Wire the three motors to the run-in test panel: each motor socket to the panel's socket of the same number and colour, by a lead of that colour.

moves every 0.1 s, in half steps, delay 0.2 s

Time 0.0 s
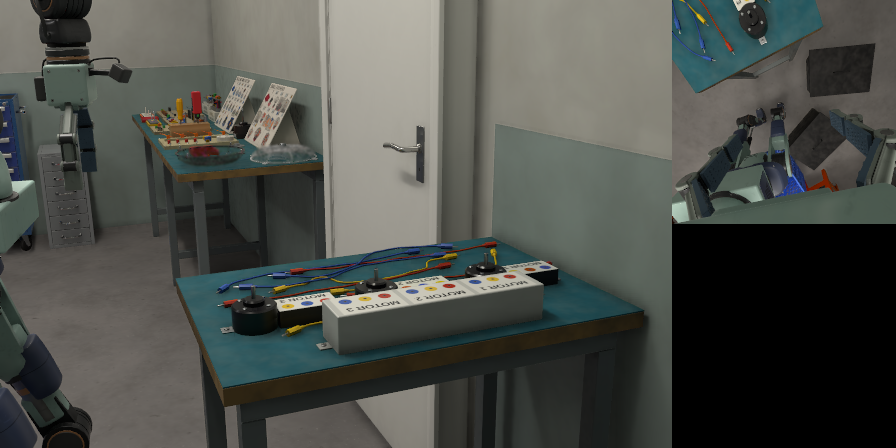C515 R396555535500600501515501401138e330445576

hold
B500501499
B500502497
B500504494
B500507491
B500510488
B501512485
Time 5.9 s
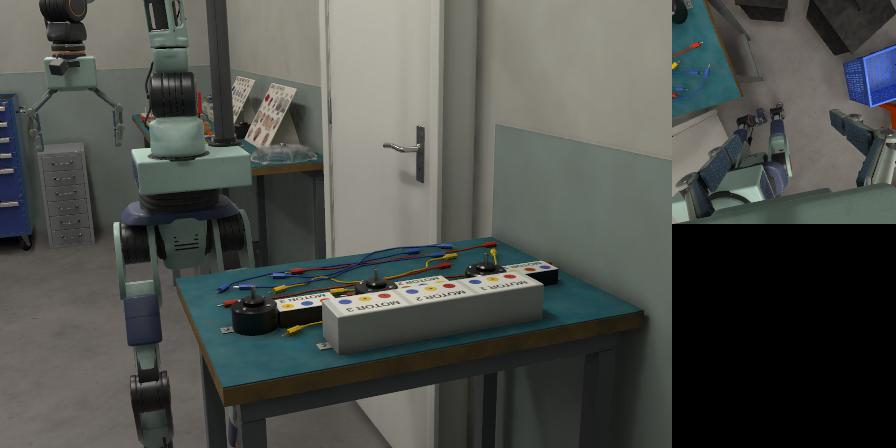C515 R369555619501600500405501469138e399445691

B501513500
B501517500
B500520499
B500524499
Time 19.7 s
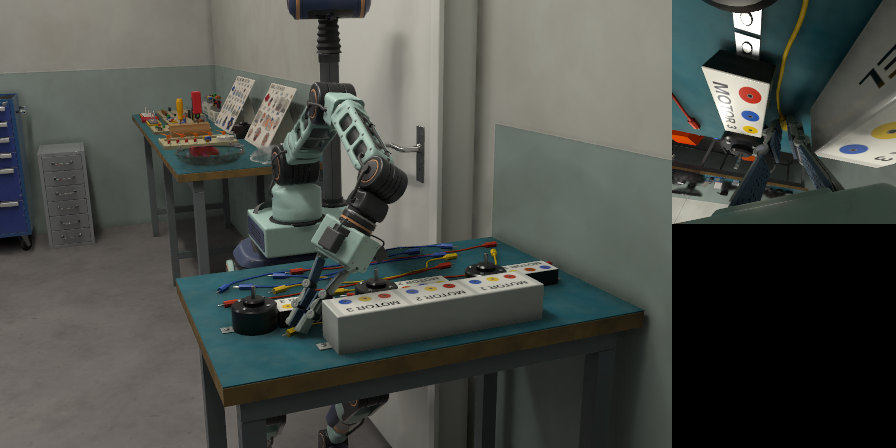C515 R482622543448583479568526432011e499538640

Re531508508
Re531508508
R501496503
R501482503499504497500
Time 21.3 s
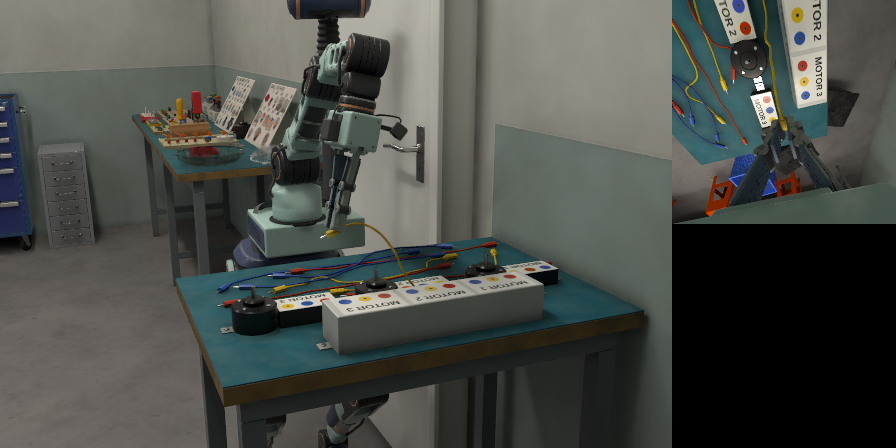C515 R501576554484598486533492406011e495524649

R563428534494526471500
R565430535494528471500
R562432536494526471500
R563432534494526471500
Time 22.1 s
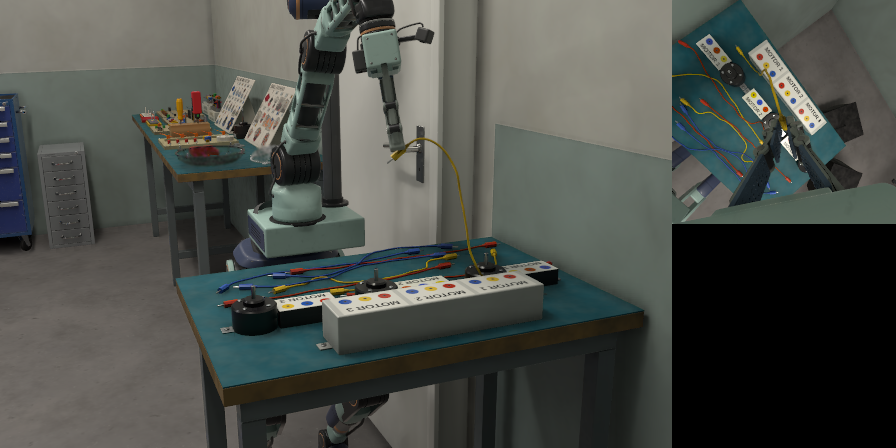C515 R529544570519595476487479403011e494510665

R564432537494526471500
R566430537494526471500
R566430535494526471500
R565432535494526471500
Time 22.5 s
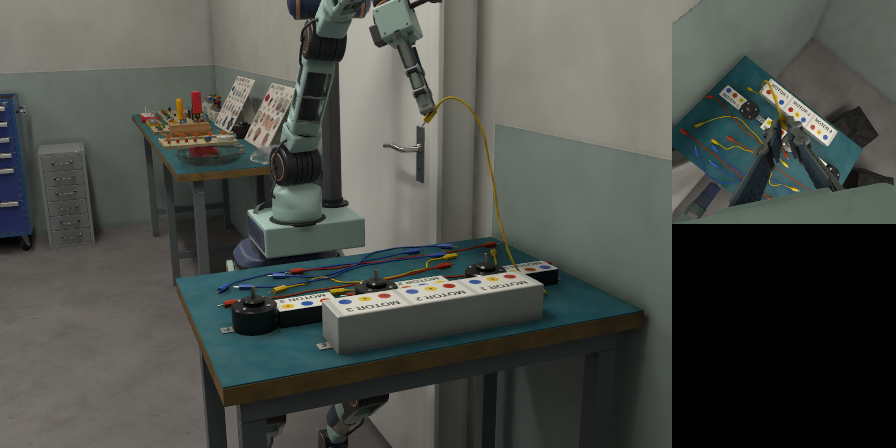C515 R543529578533589467463480409011e494504676

R565432535492526472500
R566430537492528470500
R567430542494528471500
R563434547494526471500
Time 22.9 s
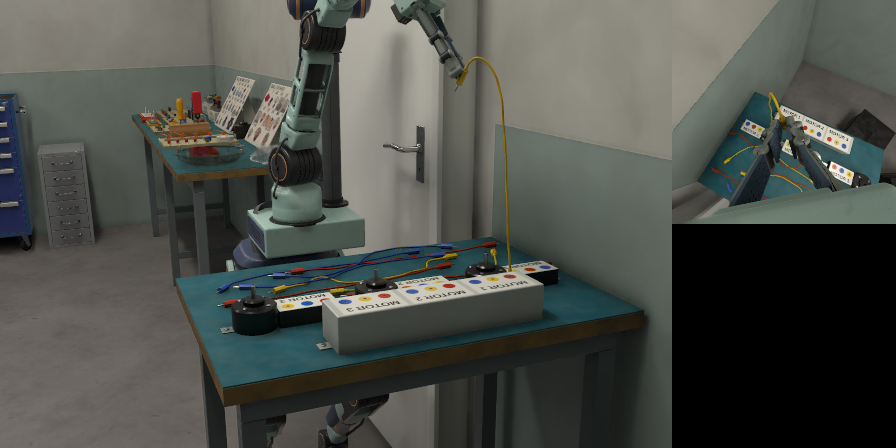C515 R556516584541580457444485418011e493501684

R560440556494524471500
R551450570496524474500
R540464581501522484500
R520482590516512503500
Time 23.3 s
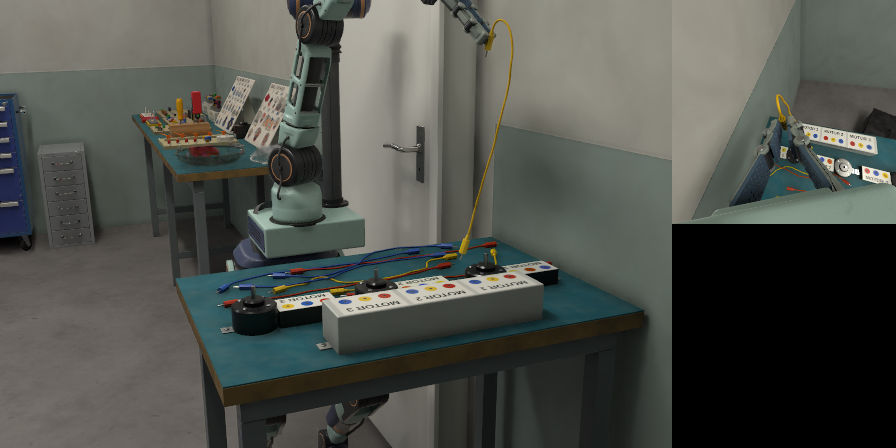C515 R571501598547568444425497434011e490496698

R503500591528502517500
R485520588532500525500
R471536581534500525500
R457550570534500525500
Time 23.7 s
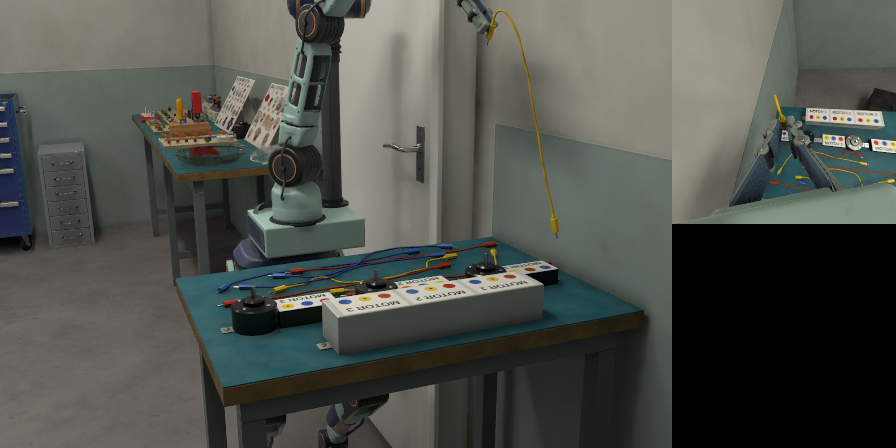C515 R572500617538579452422500438011e493497699

R446560552532500527500
R435566532525506527500
R430572510521514526500
R429572486513522525500
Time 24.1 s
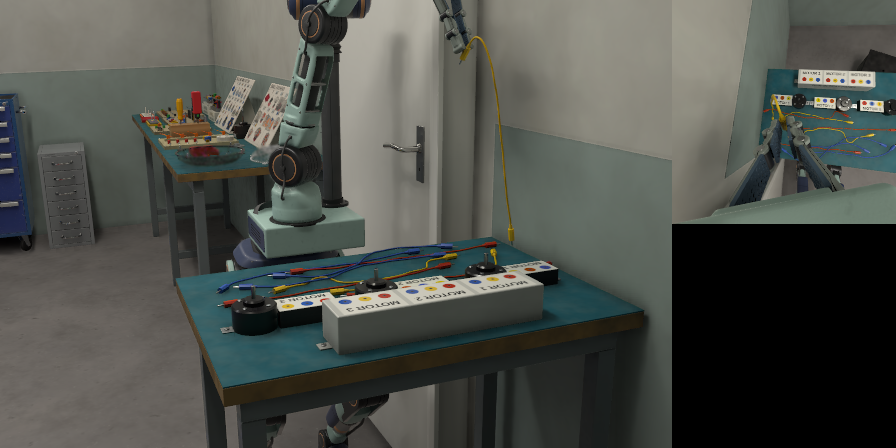C515 R561512629521593470421498439011e493497700

R430570468509526524500
R430568455507526525500
R432566443507526525500
R436564438506524523500
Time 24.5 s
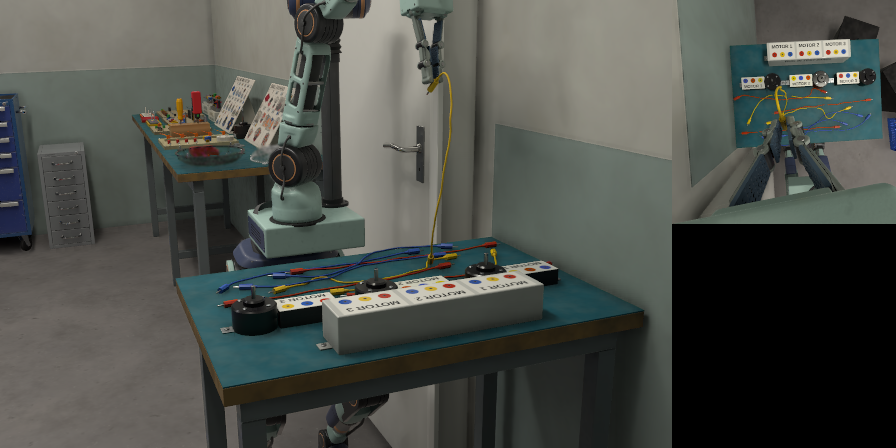C515 R546527623500597476412488454011e492497699

R437560439501522517500
R435560440491520508500
R433562439485518500500
R433560439483514495500
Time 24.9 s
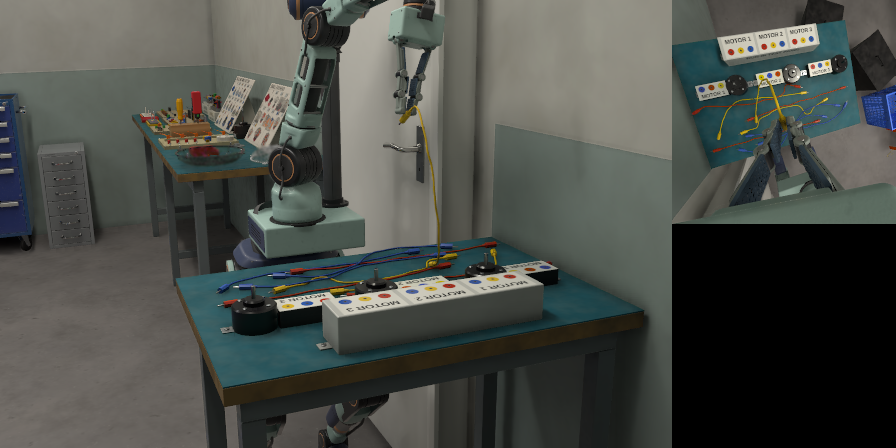C515 R532541610483596478408477469011e494498695

R431562439479512493500
R433564439473510492500
R432562441469508490500
R432564441468508488500
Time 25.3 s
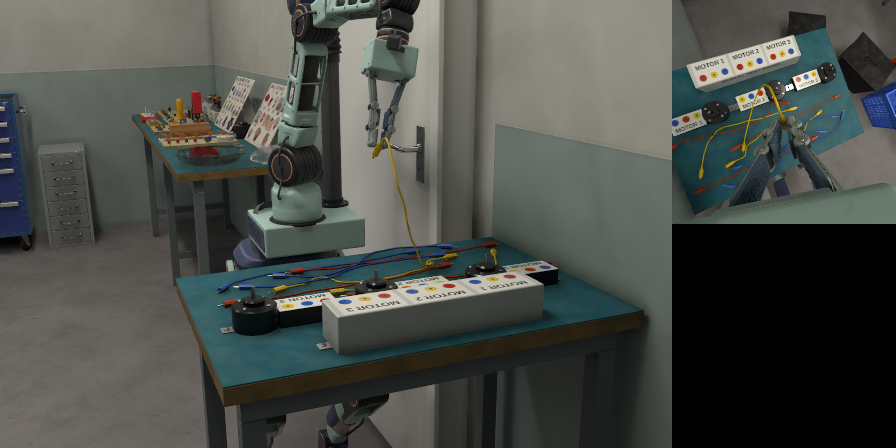C515 R517555596484593466404477482011e486496698

R434564442468508488500
R433564439468508488500
R436564438468508488500
R437566441468508490500
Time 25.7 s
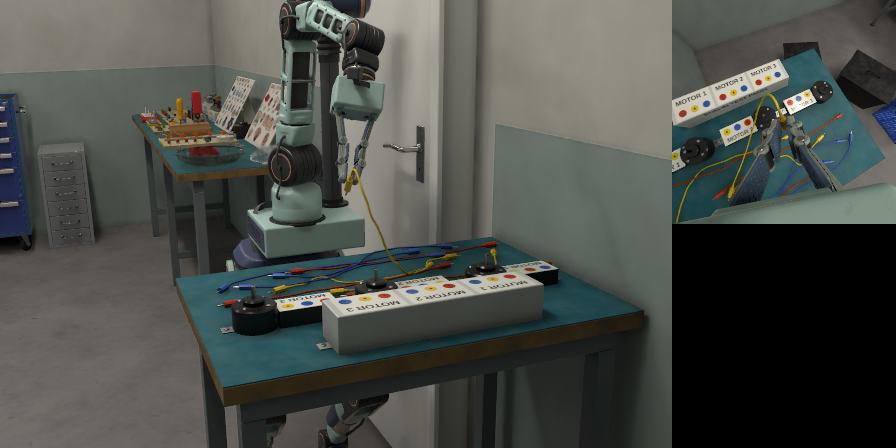C515 R504568585488585449402482492011e481494702

R437570441468508490500
R439572441468508488500e540510466
R445576447470506489500
R459572458472504489500
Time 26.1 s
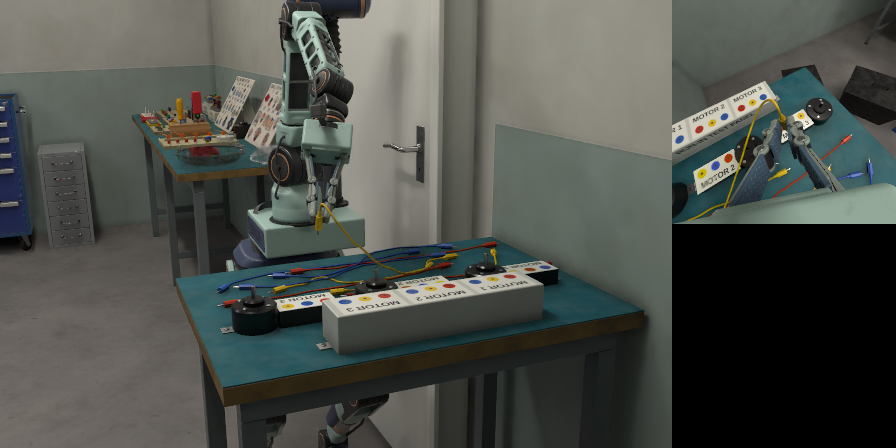C515 R487585570490570429401490504011e483496697

R463564463476506490500e640556439
R471558466477506493500e628570433
R472560470478506495500
R481550481484504497500
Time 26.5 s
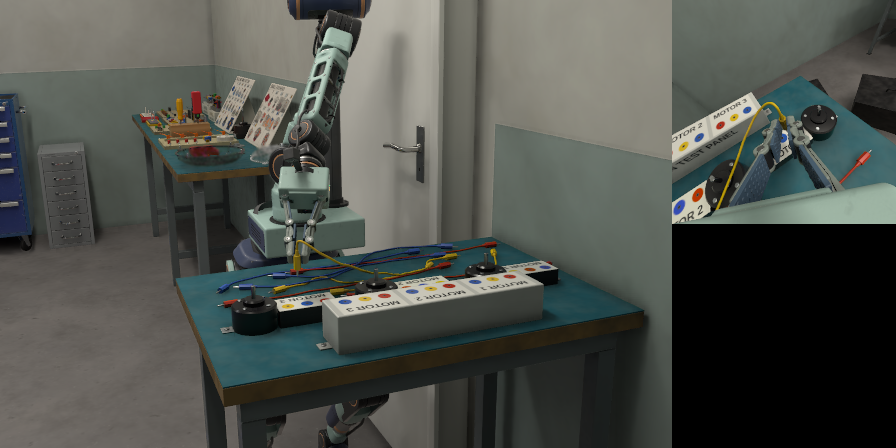C515 R478600562492557418400498509011e509506684

R490532491
R497516497
hold
hold
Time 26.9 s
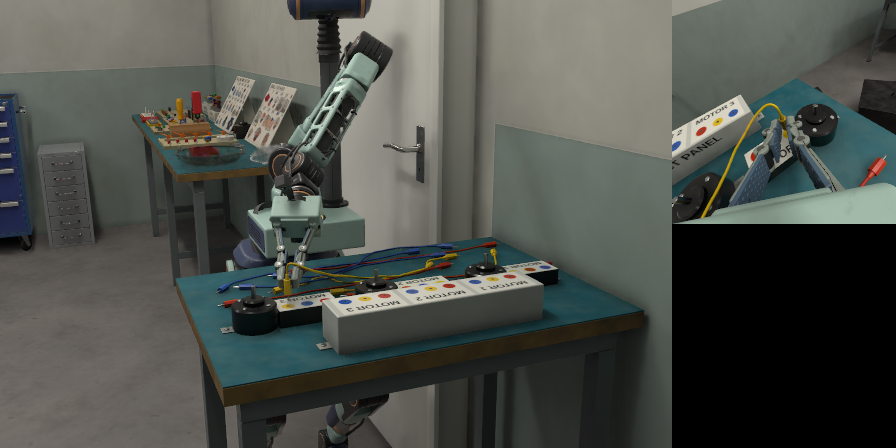C515 R475608559491551414401500511011e519516675

hold
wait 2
R500500500498502499500
R500502500496502501500
R500508500
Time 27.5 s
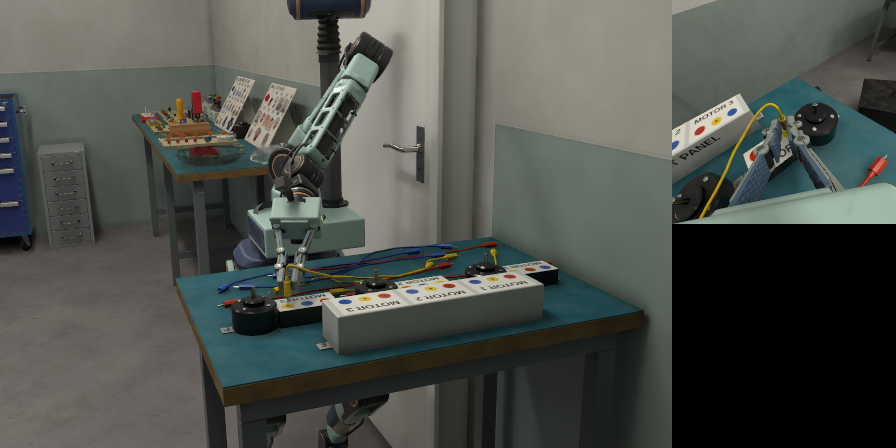C515 R475608559491551414401500511011e519516675

R500512500
R500516500
R500516500
R500518500
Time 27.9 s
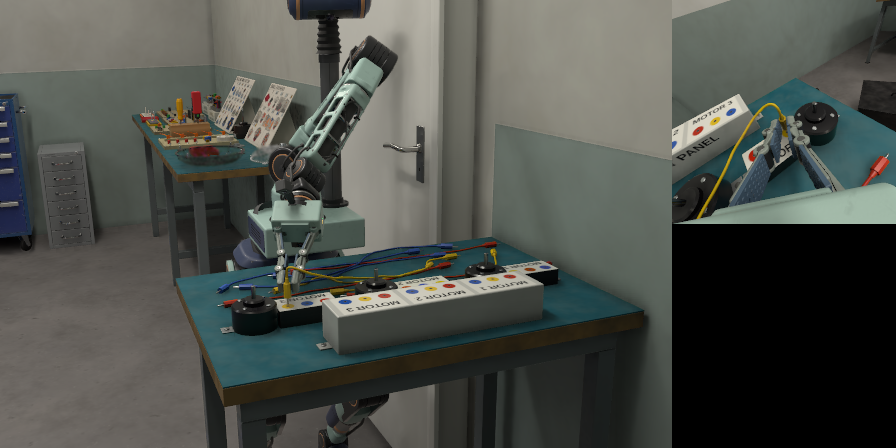C515 R475610559490549413401500512011e522519674

R500526500
R500530500504500499500
R499534502
R501536503
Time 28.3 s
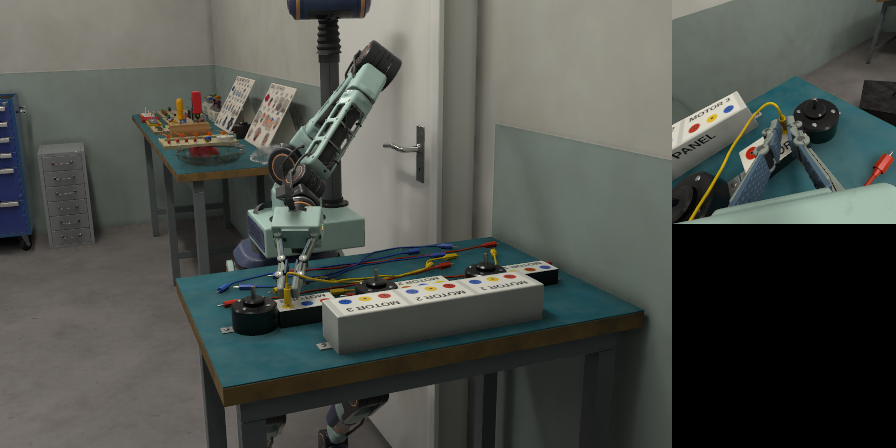C515 R475612559490547412401501512011e524522672

hold
R501528504
R500530506
R499530504
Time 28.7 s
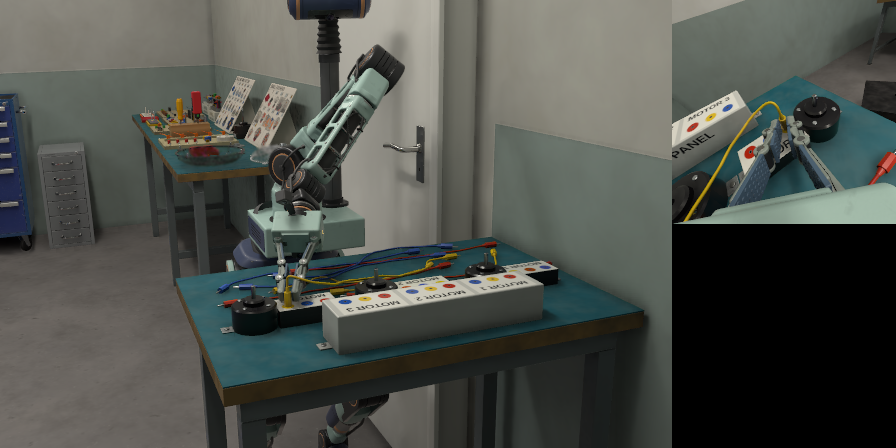C515 R475613558490546412401501512011e525523671

R499526502
R499514502e491490503
R499502502e484480510
R499498502508500500500e485482508
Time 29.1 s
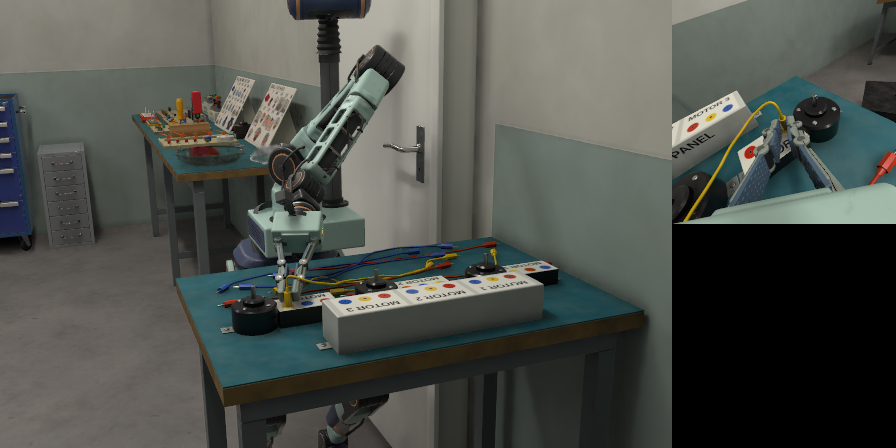C515 R475613558490547412401501511011e525523671

Re492490504
hold
hold
R499500502499500502510
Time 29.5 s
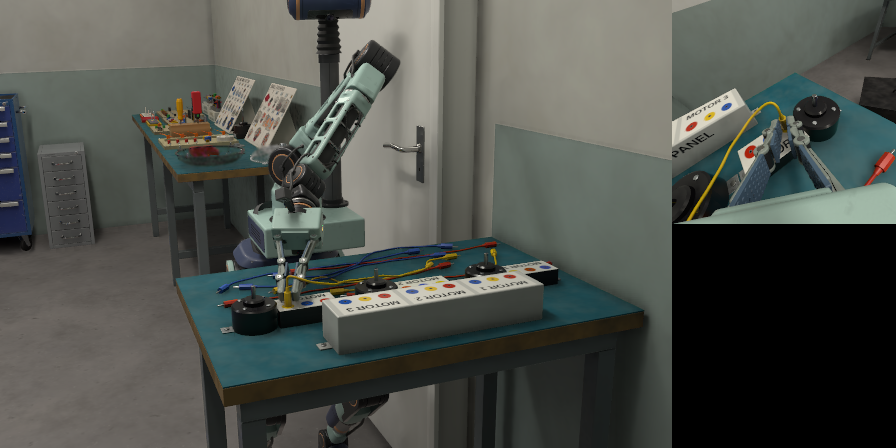C515 R475613558490550414401501511011e523521672

R499500502499500502506
hold
hold
R501494503503500499500
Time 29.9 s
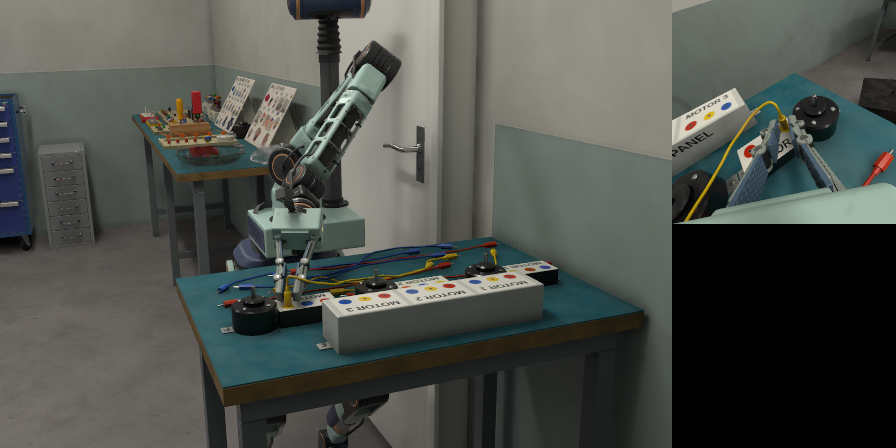C515 R475613559490550414401500511017e523521672

R503482509
R509468519507500498500
R515456532516502497500
R517456534521502494500
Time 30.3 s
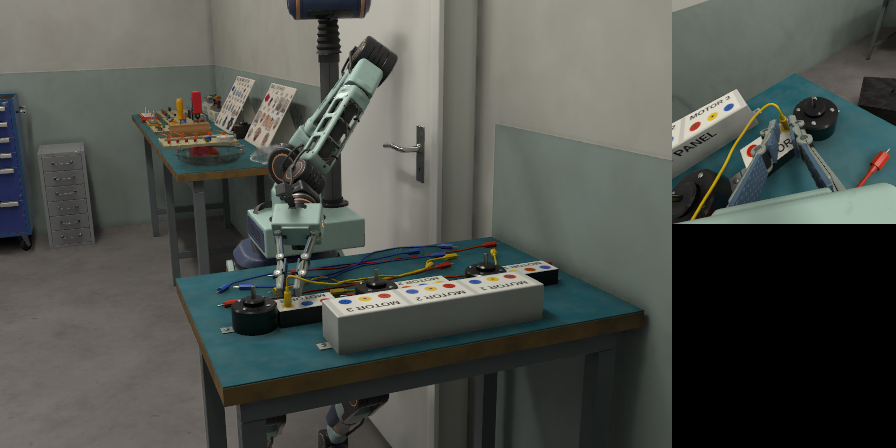C515 R476609561491553415401500511017e519515677

R516468528521502494500
R516478522520502496500
R517482520518500495500
R515480519516502497500
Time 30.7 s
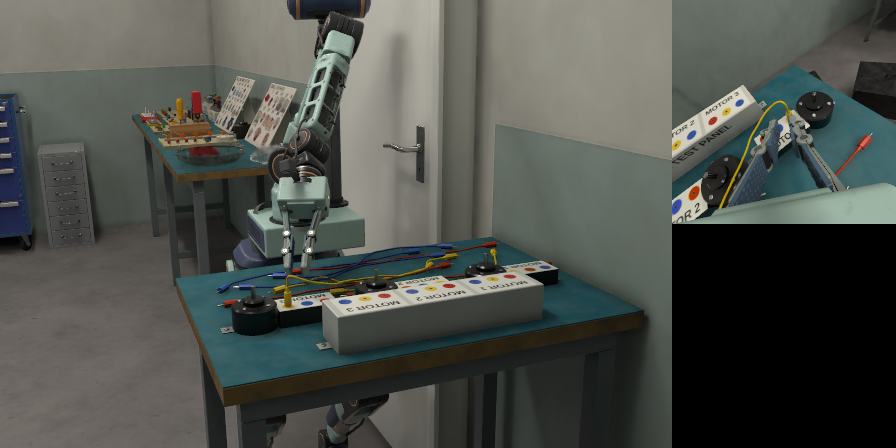C515 R480603567491564423401502513017e504503686

R517478520516502497500
R524482522518500495500
R524484524518500495500
R532490527521500494500
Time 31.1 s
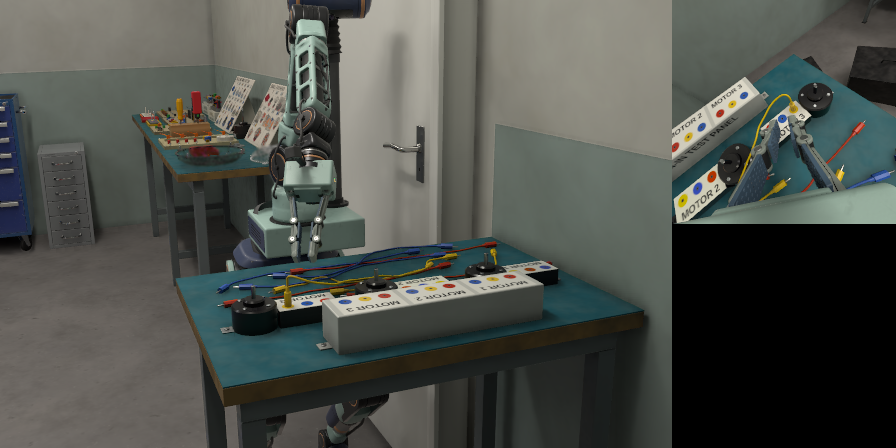C515 R484598572492574434401504515017e482497692

R542492534528502492500
R551492539535504490500
R556496541536502490500
R555500540536502490500
